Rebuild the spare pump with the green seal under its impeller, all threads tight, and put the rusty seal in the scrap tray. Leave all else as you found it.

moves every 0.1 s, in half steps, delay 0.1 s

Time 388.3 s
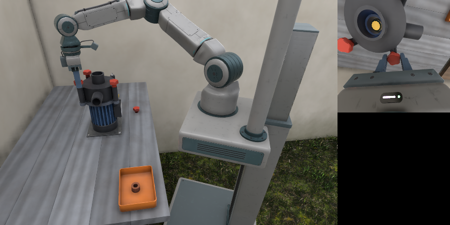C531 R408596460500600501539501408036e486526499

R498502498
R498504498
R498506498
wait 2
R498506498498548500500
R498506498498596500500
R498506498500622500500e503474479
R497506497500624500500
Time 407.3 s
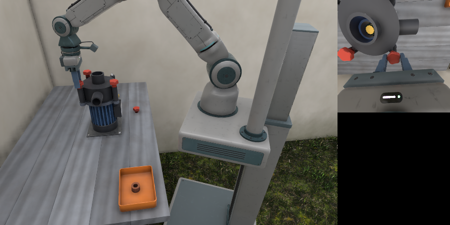C531 R408595460499600500519500402036e488501450

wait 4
R500500500500500500511
hold
hold
hold
R502500500500478500500
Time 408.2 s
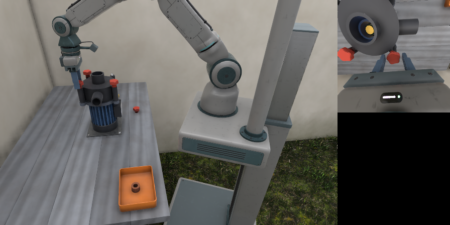C531 R408595460499600500519500402047e488501450

R504504499500434498500
R504504499500396500500
R500502502500380500500
R500500502500378500500
R500500500500380500500
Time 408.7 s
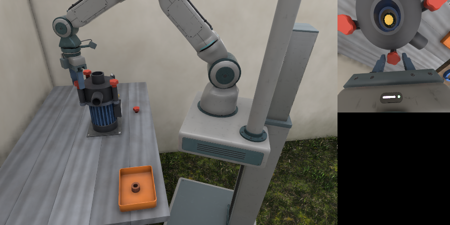C531 R408596460500600500585500447047e488501455

R500500500500380500500
R500500500500380500500e503504538
R500500500500378500500
R500500500498378500500
R500498500498380500500
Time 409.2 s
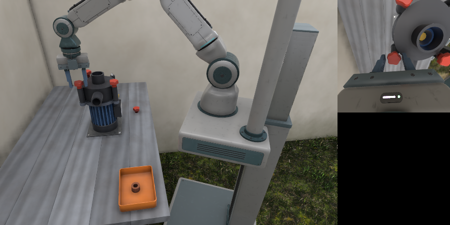C531 R408596460500600500588500547047e489502464

R500498500500380500500
R500500500500380500500
R500500500500378500500
R500500500500378500500e499514539
R500498500500380500500
